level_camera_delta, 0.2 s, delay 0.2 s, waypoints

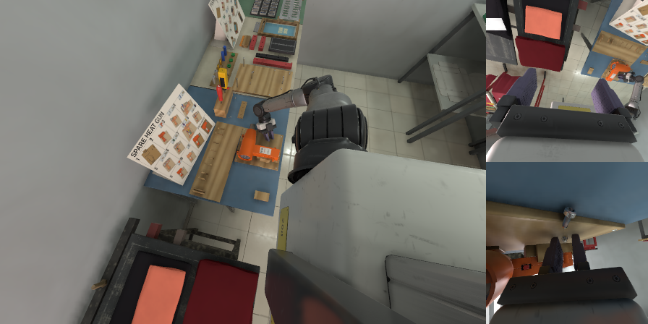R 154 830 476, 30 73 -61, 90 0 44, 19. L -310 190 -121, 0 100 0, 17 0 98, 94. Base. Head -80 69. Camera 1710, 0 93 36, 100 0 0

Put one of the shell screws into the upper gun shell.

R500500500500500500488 L500500500 B500500500 E500500
